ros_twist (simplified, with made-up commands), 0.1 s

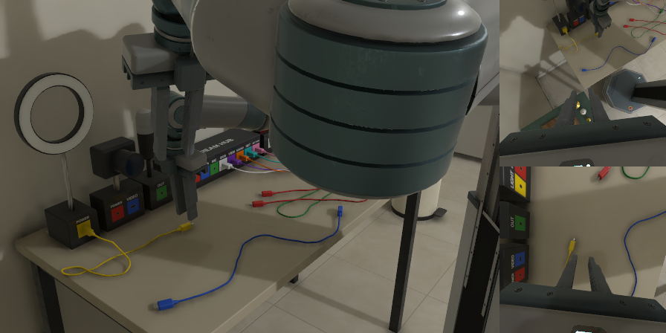R 554 -204 836, -4 -9 -100, -76 65 -2, 28. L 507 193 1161, 16 -30 -94, -89 -46 0, 28. Base. Camera 397 848 1425, 1 -91 -41, -100 -1 0

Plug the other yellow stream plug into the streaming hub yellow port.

right_twist: {linear: {x: 0.023, y: -0.066, z: -0.060}, angular: {x: 0.00, y: -0.07, z: -0.21}}
right_gripper: {position: 0.028}
left_twist: {linear: {x: 0.000, y: 0.000, z: 0.000}, angular: {x: 0.00, y: 0.00, z: 0.00}}
left_gripper: {position: 0.028}
cmd_vel: {linear: {x: 0.000, y: 0.000}, angular: {z: 0.00}}
